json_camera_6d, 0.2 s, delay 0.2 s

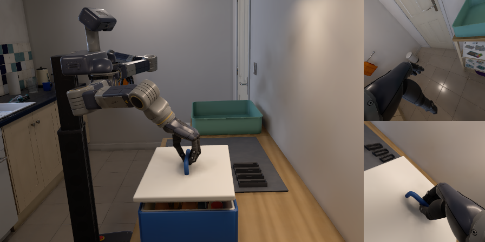R 16 115 980, 4 96 27, 100 -6 5, 0, tips 16 42 123, 21 53 125, 4 48 124, -12 52 120, -26 54 109. L -381 -248 2232, 4 96 26, -58 24 -78, 96, tips 15 12 123, 21 -106 124, 4 -106 125, -13 -107 122, -28 -104 102. Base. Camera 612, -4 -96 -27
{"right": {"position": [0.016, 0.115, 0.980], "rotation": [-0.065, -0.262, 0.963, 0.997, -0.060, 0.051], "gripper": 0.000, "thumb": [0.016, 0.042, 0.123], "index": [0.021, 0.053, 0.125], "middle": [0.004, 0.048, 0.124], "ring": [-0.012, 0.052, 0.120], "little": [-0.026, 0.054, 0.109]}, "left": {"position": [-0.381, -0.248, 2.232], "rotation": [0.810, 0.120, -0.574, -0.585, 0.239, -0.775], "gripper": 0.096, "thumb": [0.015, 0.012, 0.123], "index": [0.021, -0.106, 0.124], "middle": [0.004, -0.106, 0.125], "ring": [-0.013, -0.107, 0.122], "little": [-0.028, -0.104, 0.102]}, "base": [0.000, 0.000, 0.000]}

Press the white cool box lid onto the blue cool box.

{"right": {"position": [0.017, 0.123, 0.982], "rotation": [-0.111, -0.260, 0.959, 0.993, -0.058, 0.099], "gripper": 0.000, "thumb": [0.015, 0.063, 0.114], "index": [0.020, 0.037, 0.118], "middle": [0.005, 0.046, 0.123], "ring": [-0.012, 0.051, 0.120], "little": [-0.025, 0.051, 0.108]}, "left": {"position": [-0.381, -0.248, 2.232], "rotation": [0.810, 0.120, -0.574, -0.585, 0.239, -0.775], "gripper": 0.096, "thumb": [0.015, 0.012, 0.123], "index": [0.021, -0.106, 0.124], "middle": [0.004, -0.106, 0.125], "ring": [-0.013, -0.107, 0.122], "little": [-0.028, -0.104, 0.102]}, "base": [0.000, 0.000, 0.000]}
